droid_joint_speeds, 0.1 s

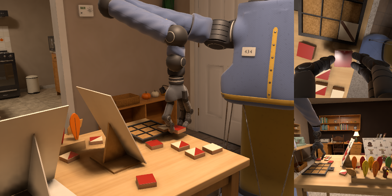R joints 115 44 -121 137 -69 3 7, 527 -213 55, -1 0 -100, -99 16 1, 46, tips 0 -34 176, 15 34 178, -15 34 178. Torso joints 563. Camera 1443 356 435, -76 -60 -23, -61 79 -4

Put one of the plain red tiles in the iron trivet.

[0.19, 0.49, -0.10, 0.14, -0.15, 0.05, -0.25, 0.80, 0.000, 0.000, 0.000, 0.000, 0.010, 0.010, 0.000, 0.010, 0.010, 0.010]
